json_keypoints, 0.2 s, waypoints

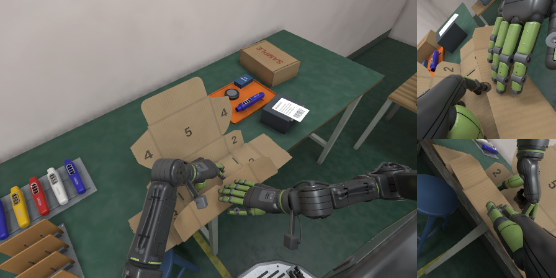R 309 6 757, 12 5 -99, 83 54 13, 30, tips 55 104 74, 27 143 97, 4 154 101, -17 144 99, -40 123 85. L 450 72 765, 6 -1 -100, -17 99 -2, 96, tips 16 10 122, 24 -106 124, 7 -107 125, -10 -40 66, -22 -39 59. Base. Camera 117 237 1445, 56 -30 -77, -50 -87 -3
{"right": {"points": [295.4, 0.3, 876.2, 288.7, -7.2, 754.0, 330.0, 19.9, 760.3], "thumb": [55.0, 103.9, 74.4], "index": [27.0, 143.1, 96.8], "middle": [4.1, 154.1, 100.8], "ring": [-16.9, 143.6, 98.8], "little": [-40.3, 123.3, 84.5]}, "left": {"points": [442.3, 73.9, 884.9, 439.9, 129.5, 763.8, 459.1, 15.1, 766.4], "thumb": [16.1, 10.5, 122.1], "index": [24.1, -105.6, 124.3], "middle": [6.7, -106.9, 125.1], "ring": [-9.6, -40.4, 66.3], "little": [-21.5, -38.7, 59.3]}, "base": [0.0, 0.0, 0.000]}

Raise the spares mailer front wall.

{"right": {"points": [295.1, 0.5, 891.5, 281.2, -10.9, 771.2, 315.0, 10.4, 771.9], "thumb": [55.0, 103.9, 74.3], "index": [26.3, 143.3, 96.6], "middle": [-1.7, 134.6, 118.5], "ring": [-17.9, 143.6, 98.8], "little": [-39.8, 123.2, 85.4]}, "left": {"points": [443.0, 73.9, 876.5, 439.4, 127.5, 756.7, 457.3, 22.5, 756.5], "thumb": [17.5, 8.5, 123.1], "index": [24.1, -106.5, 123.8], "middle": [7.1, -99.9, 127.1], "ring": [-9.6, -40.5, 66.2], "little": [-21.4, -38.6, 59.2]}}
